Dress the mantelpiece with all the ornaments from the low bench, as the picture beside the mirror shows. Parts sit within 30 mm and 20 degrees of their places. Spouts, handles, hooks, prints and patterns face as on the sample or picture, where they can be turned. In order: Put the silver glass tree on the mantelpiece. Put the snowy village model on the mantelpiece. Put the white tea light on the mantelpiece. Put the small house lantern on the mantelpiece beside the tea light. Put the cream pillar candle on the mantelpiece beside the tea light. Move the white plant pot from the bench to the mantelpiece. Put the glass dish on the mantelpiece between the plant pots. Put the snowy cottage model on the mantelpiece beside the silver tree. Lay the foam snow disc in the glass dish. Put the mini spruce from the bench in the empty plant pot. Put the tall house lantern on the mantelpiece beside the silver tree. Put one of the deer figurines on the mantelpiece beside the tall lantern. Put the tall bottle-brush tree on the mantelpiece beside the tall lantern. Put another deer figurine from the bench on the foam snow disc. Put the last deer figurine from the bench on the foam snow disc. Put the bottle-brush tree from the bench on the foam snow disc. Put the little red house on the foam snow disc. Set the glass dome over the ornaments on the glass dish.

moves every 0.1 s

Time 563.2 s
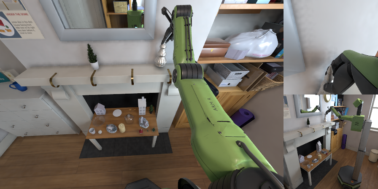C545 R538555430461586533558495581018t516526625i525557626m506560625r490543556e543554331 E486545

R501515503
R500511500500501500500
R499509499500501500500
R499507498
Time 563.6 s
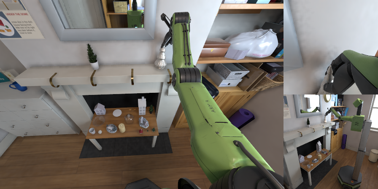C545 R538560430462586534560495580018t516526625i525557626m506560625r490543556e543558330 E486545

hold
Rt503525492i496484494
hold
hold
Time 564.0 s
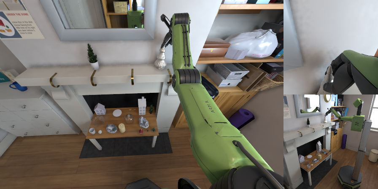C545 R538560430462586534560494580018t516526625i526557626m506560625r490543556e543559330 E486545

R499503501t501513497i497492497m500495498
Rt499500500i499500500m500500501
Rt500499500i500501500m500502500
Rt500497500i500502500m500503500
Rt500496499i500503499m500504499
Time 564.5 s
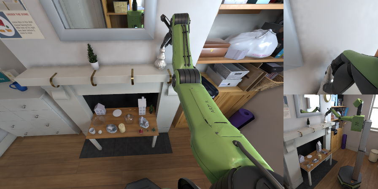C545 R538560430462586534560494580022t517524625i526560627m506562626r490543556e543559331 E486545

R500501500t499493500i500511499m500509500r500499502
Rt499488500i501521499m500516500r500499505
Rt499493500i498520498m500513500r500499505
Rt499498500i498509499r500499506
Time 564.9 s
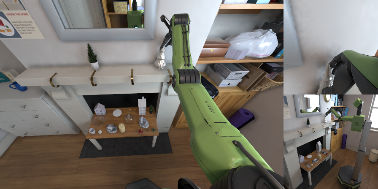C545 R538561430462586534560495580050t516513625i526579625m506577625r490542560e543560330 E486545

Ri498500500r500499505
R500495499i500497501r500499504
R502487497t500501500
R504479495
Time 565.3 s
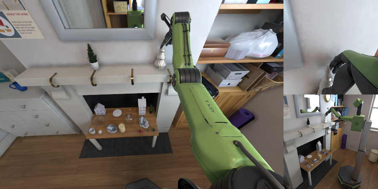C545 R538558430462586534560495580049t515515625i524579626m506579625r490540565e543558330 E486545

R506474493501500500500i500499500
R507473492
R509473490501500499500
R509485488502499496500
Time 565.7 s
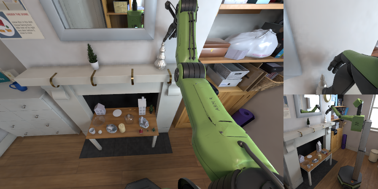C545 R541547426462586535560493580049t515515625i524578626m506579625r490540566e545553331 E486545

R507505486503499494500
R504521483504500493500t500503500i500498500m500498500
R502527480504499492500t500508499i499496499m500496499r500500499
R502529476504498491500t500503500i500498500m500498500r500500501
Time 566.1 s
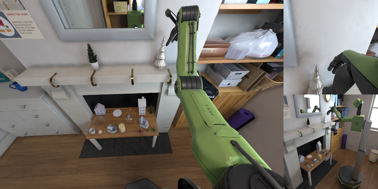C545 R544553419471587540557482580044t515518624i524576625m506577625r490540565e548569329 E486545

R503531473505498491500t500498500i500501500m500501500r500500501
R504535471506498490500
R507539471506497488500m500501500
R508542471506497487500t500499500
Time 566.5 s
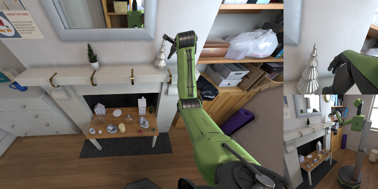C545 R547568407484587547550466579046t515517624i524577625m506578625r490540566e555593320 E486545

R507543469506496488500
R506543468505496489500
R506543467505495489500
R507543468504494489500
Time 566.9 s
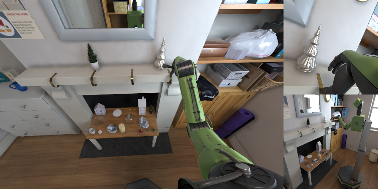C545 R551587393496584554538451579046t515516624i524577625m506578625r490540566e567612301 E486545

R508544470503493490500
R510545472502492490500
R511546474501491491500
R513546476500490492500
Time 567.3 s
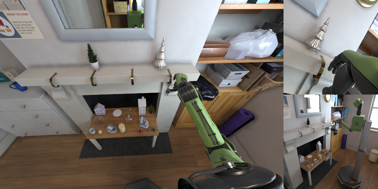C545 R556606381502582558520443580046t515516624i524577625m506578625r490540566e585617279 E486545

R515547478499489492500
R516547479498487493500
R518547480497486494500
R520545480496486495500
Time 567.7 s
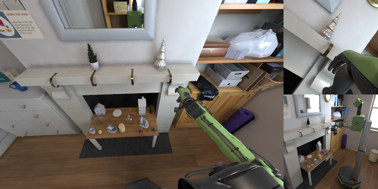C545 R563626372501583556498444583046t515516624i524577625m506578625r490540566e603608262 E486545

R522543480495486495500
R524539481495486496500
R526537481495487497500
R527535480495487498500
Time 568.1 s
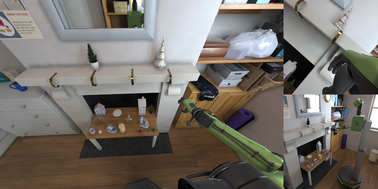C545 R573644363495587550478451584046t515516624i524577625m506578625r490540566e613595255 E486545

R529532478495487499500
R531529476494488500500
R533526473494489500500
R535524471494490501500
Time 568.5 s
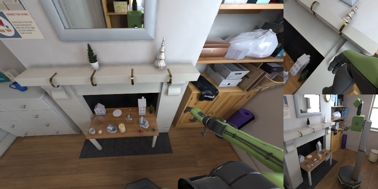C545 R587658352488590541462458582046t515516624i524577625m506578625r490540566e618587253 E486545

R537521469494491502500
R537518467494493502500
R537514466494494502500
R537511465494495502500
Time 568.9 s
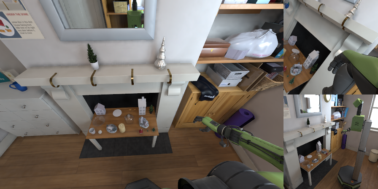C545 R603666338480593531453464581046t515516624i524577625m506578625r490540566e620582252 E486545

R537509464493497502500
R536507463492499502500
R536505462492500502500
R536503462492501501500
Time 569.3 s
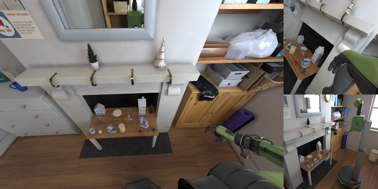C545 R620670321476595520452471583046t515516624i524577625m506578625r490540566e621580250 E486545

R535501461492502501500
R534499461492503501500
R534498461492504500500
R529497465493503499500
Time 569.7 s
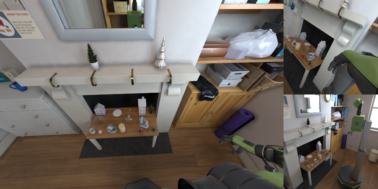C545 R635670304476597509456480588046t515516624i524577625m506578625r490540566e621578248 E486545

R523496471494503500500
R514497481496503500500
R506499492
hold
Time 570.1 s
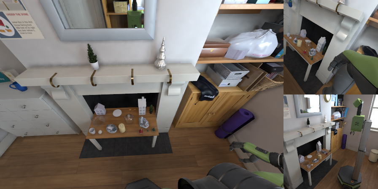C545 R642669295476597505459486590046t515516624i524577625m506578625r490540566e621578246 E486545

hold
hold
R499501500
R499504500e500503500
R500508500e500508500
